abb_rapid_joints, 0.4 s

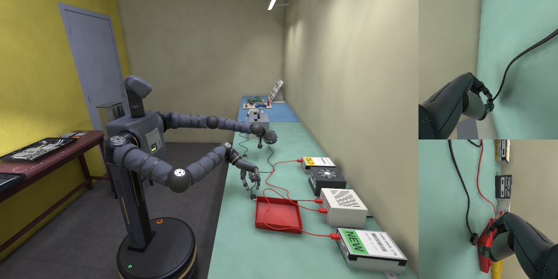R joints 74 15 -81 85 18 -94 28, 653 -93 48, 24 -68 -70, 94 34 0, 17, tips 15 25 125, 15 69 126, 6 44 74, -10 40 66, -22 39 59. L joints 76 35 -77 55 23 -73 21, 728 458 43, -11 71 -70, -99 -15 0, 2, tips 12 -34 123, 17 -57 124, 7 -45 63, -10 -43 56, -22 -42 51. Torso joints 587. Base. Camera 706 -928 627, -26 89 -37, 96 26 -6
T_ROB_R: MoveAbsJ [73.8,14.6,-80.6,85.3,17.7,-94.4,28.4], vmax, fine, tool0;
T_ROB_R: g_MoveTo 16.7;
T_ROB_R: Set_thumb [14.8,24.6,124.5];
T_ROB_R: Set_index [15.2,68.8,125.6];
T_ROB_R: Set_middle [6.5,43.9,74.3];
T_ROB_R: Set_ring [-10.0,40.3,66.1];
T_ROB_R: Set_little [-21.8,38.7,59.3];
T_ROB_L: MoveAbsJ [76.3,34.7,-76.6,54.8,22.6,-73.3,21.1], vmax, fine, tool0;
T_ROB_L: g_MoveTo 2.3;
T_ROB_L: Set_thumb [12.0,-33.7,123.2];
T_ROB_L: Set_index [16.8,-57.1,124.1];
T_ROB_L: Set_middle [6.8,-44.9,62.6];
T_ROB_L: Set_ring [-10.0,-43.3,56.2];
T_ROB_L: Set_little [-21.7,-41.5,50.9];
Set_torso [587.2];
Set_base [0.0,0.0,0.0];

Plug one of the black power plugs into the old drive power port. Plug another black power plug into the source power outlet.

T_ROB_R: MoveAbsJ [70.9,13.8,-82.1,83.1,14.7,-93.0,31.1], vmax, fine, tool0;
T_ROB_R: g_MoveTo 16.4;
T_ROB_R: Set_thumb [14.7,24.2,124.7];
T_ROB_R: Set_index [14.9,69.2,125.7];
T_ROB_R: Set_middle [6.4,43.5,73.8];
T_ROB_R: Set_ring [-9.8,40.1,65.7];
T_ROB_R: Set_little [-21.1,38.6,58.4];
T_ROB_L: g_MoveTo 0.0;
T_ROB_L: Set_thumb [18.8,-65.7,107.6];
T_ROB_L: Set_index [22.2,-27.9,107.2];
T_ROB_L: Set_middle [6.8,-44.9,62.5];
T_ROB_L: Set_ring [-10.3,-42.7,56.0];
T_ROB_L: Set_little [-21.0,-40.7,51.4];
Set_base [-0.1,0.0,0.0];
